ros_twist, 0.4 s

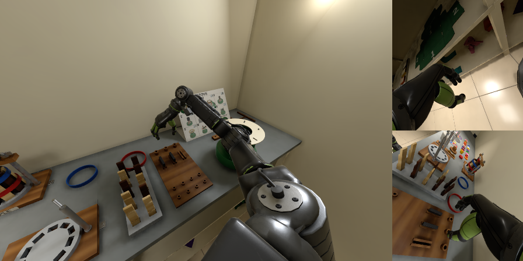R 554 -339 1046, 10 -3 -99, 40 92 1, 65, tips 15 7 125, 24 86 125, 6 89 126, -10 40 66, -21 39 59. L 220 324 511, -13 20 -97, -99 6 14, 30, tips 15 -24 124, 23 -69 125, 6 -69 125, -10 -40 66, -21 -39 59. Base. Head -46 35. Camera 82 -65 1439, 57 -59 -57, -72 -69 0

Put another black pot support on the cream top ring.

right_twist: {linear: {x: -0.019, y: 0.095, z: -0.183}, angular: {x: -0.12, y: -0.29, z: 0.32}}
right_gripper: {position: 0.046}
right_thumb: {thumb_x: 0.001, thumb_y: 0.019, thumb_z: -0.001}
right_index: {index_x: 0.000, index_y: -0.014, index_z: 0.000}
right_middle: {middle_x: 0.000, middle_y: -0.015, middle_z: 0.000}
right_ring: {ring_x: 0.000, ring_y: 0.001, ring_z: -0.002}
right_little: {little_x: 0.000, little_y: 0.000, little_z: 0.000}
left_twist: {linear: {x: 0.000, y: 0.000, z: 0.000}, angular: {x: 0.00, y: 0.00, z: 0.00}}
left_gripper: {position: 0.031}
left_thumb: {thumb_x: 0.000, thumb_y: 0.000, thumb_z: 0.000}
left_index: {index_x: 0.000, index_y: 0.000, index_z: 0.000}
left_middle: {middle_x: 0.000, middle_y: 0.000, middle_z: 0.000}
left_ring: {ring_x: 0.000, ring_y: 0.000, ring_z: 0.000}
left_little: {little_x: 0.000, little_y: 0.000, little_z: 0.000}
cmd_vel: {linear: {x: 0.000, y: 0.000}, angular: {z: 0.000}}
head: {pan: 0.00, tilt: 0.00}
